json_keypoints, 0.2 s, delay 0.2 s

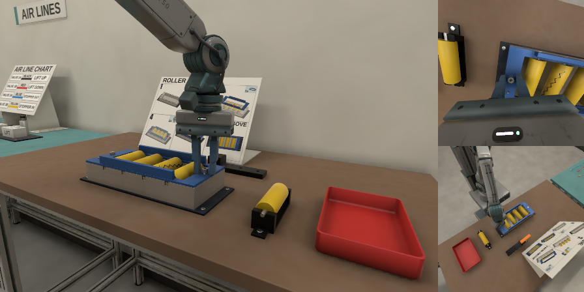R 455 -128 68, 0 0 -100, -20 98 0, 23. Base. Camera -3 -352 239, 90 38 -24, 39 -92 2
{"arm": {"points": [455.3, -128.2, 188.4, 459.1, -149.3, 68.4, 450.6, -107.5, 68.3]}, "base": [0.0, 0.0, 0.000]}

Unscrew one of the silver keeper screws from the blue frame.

{"arm": {"points": [455.1, -127.7, 188.4, 459.0, -137.6, 68.4, 450.9, -119.3, 68.3]}}
